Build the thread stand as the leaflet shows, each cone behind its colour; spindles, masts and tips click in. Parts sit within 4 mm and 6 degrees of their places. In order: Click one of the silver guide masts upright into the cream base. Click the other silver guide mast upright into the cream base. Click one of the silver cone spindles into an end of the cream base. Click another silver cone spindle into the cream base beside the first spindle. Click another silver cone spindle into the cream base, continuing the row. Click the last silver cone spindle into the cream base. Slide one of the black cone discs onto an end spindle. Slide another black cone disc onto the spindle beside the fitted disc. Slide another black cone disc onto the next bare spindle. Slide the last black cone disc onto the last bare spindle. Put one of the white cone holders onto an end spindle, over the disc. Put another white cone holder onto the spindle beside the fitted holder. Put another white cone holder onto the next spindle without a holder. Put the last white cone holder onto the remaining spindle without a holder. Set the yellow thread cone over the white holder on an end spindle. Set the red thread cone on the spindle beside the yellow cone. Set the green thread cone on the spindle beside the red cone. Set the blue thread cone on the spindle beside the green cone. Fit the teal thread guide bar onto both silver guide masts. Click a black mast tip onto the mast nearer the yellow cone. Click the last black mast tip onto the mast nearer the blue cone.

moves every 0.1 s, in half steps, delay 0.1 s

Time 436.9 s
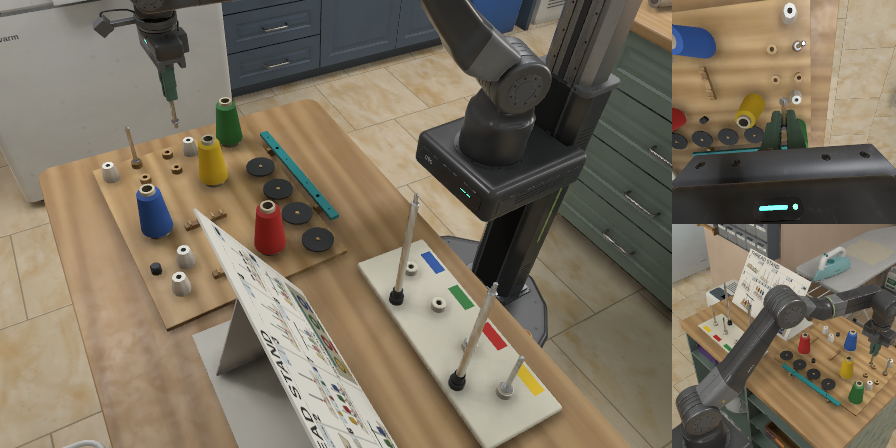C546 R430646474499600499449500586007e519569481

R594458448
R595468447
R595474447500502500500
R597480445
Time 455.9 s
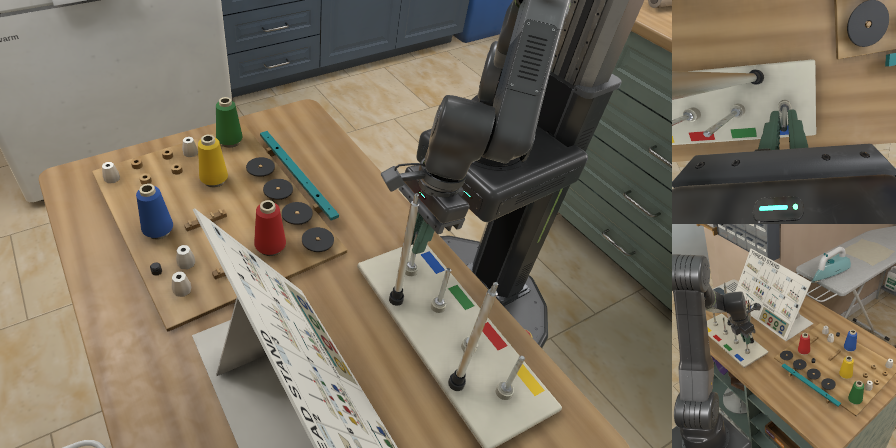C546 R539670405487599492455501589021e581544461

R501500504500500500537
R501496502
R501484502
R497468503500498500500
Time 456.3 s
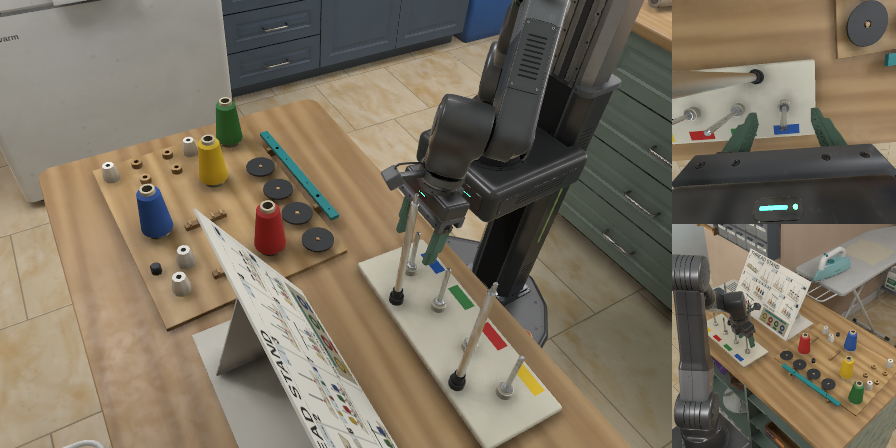C546 R539669405487599493455501589069e581544461

R480452512496488501500
R462444519495478504500
R448454522493470506500
R442470524491466506500
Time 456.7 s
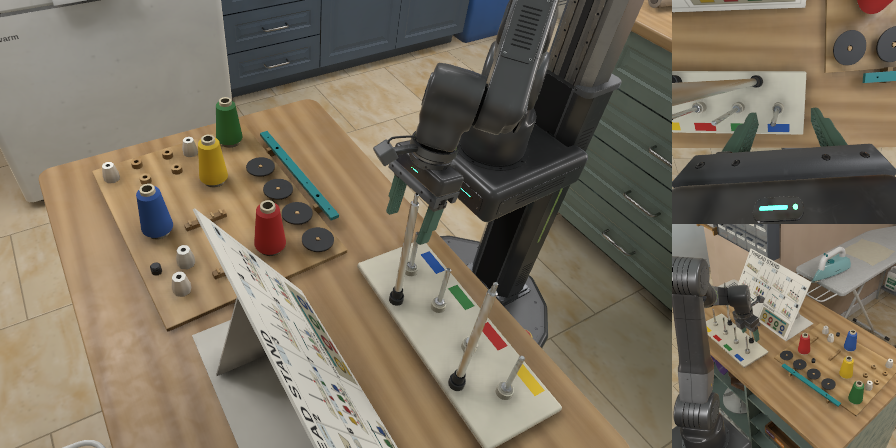C546 R533659407486598488445502583069e582541469

R440480524490464509500
R440486524490464509500
R441492526492464508500
R440496524492464508500
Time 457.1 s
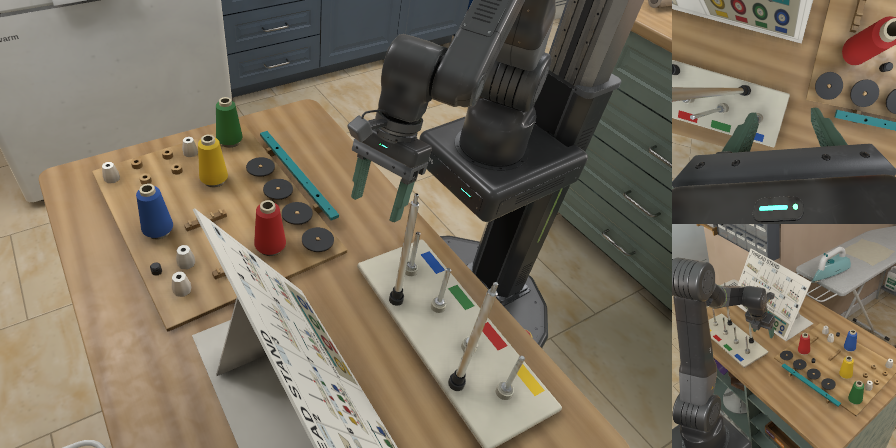C546 R520655413485596477424504565069e580539476

R440498524491464506500
R443500526491464506500
R445504525492464508500
R446508523492464508500
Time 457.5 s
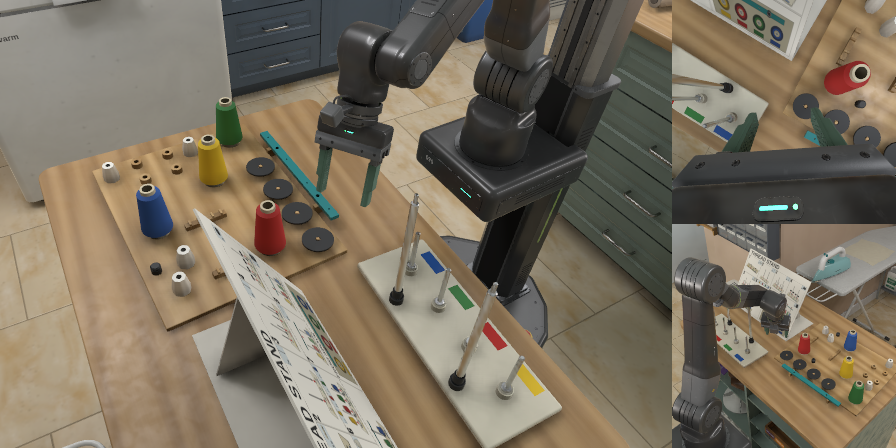C546 R507655418488593466409503542069e574540477

R460510519493472506500
R475510513495484504500
R489504505499492502500
R499500502
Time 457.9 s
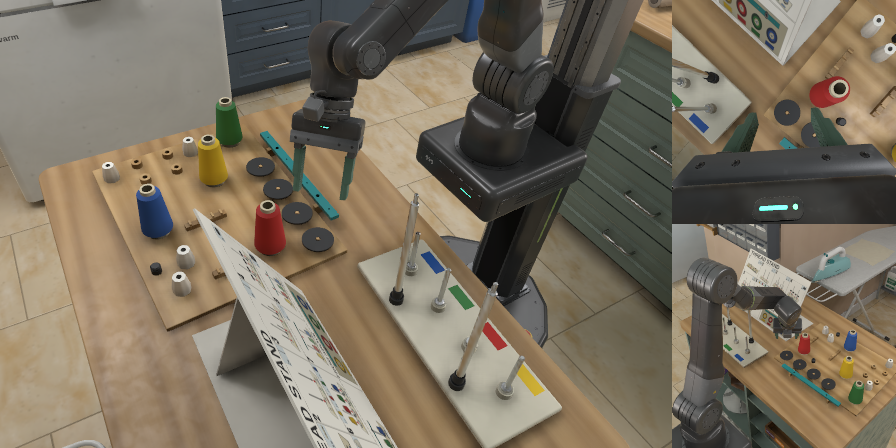C546 R498657422491591460403501525069e567542477

hold
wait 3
R502500501
hold
hold
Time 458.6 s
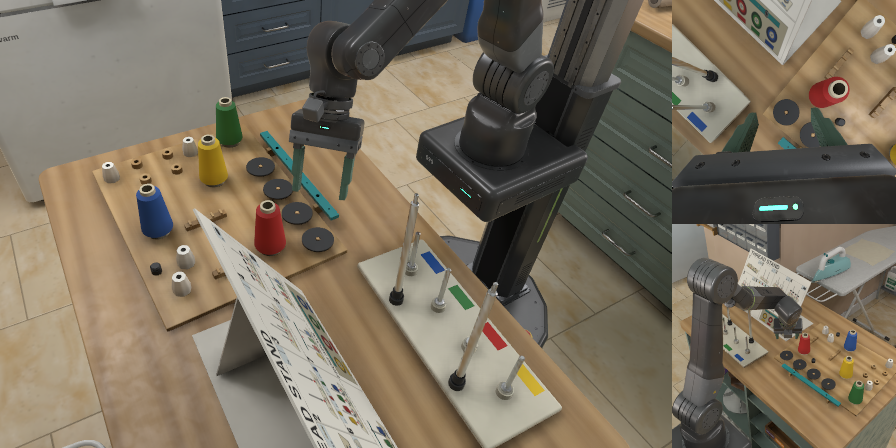C546 R499657422491592461403501524069e566542477

R502516499
R502536499498500501500
R499564498
R499586498
R500592500
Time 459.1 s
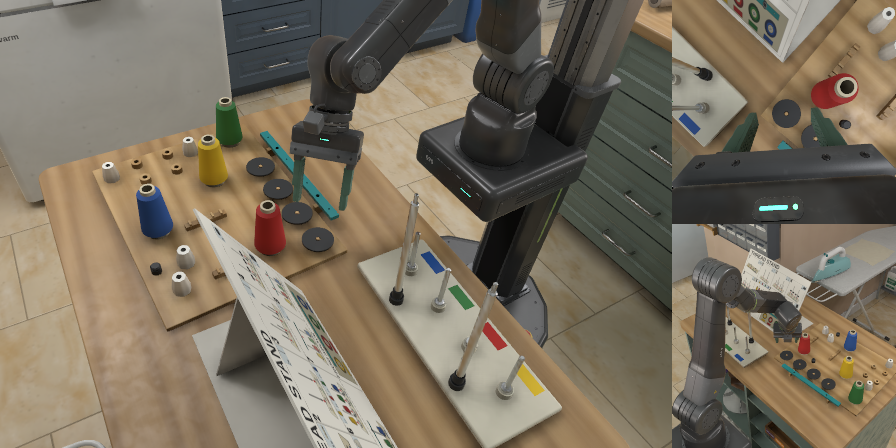C546 R499665421491591460403501524069e562544473

R501582502499500502500
R502562501
R502542501
R502520501
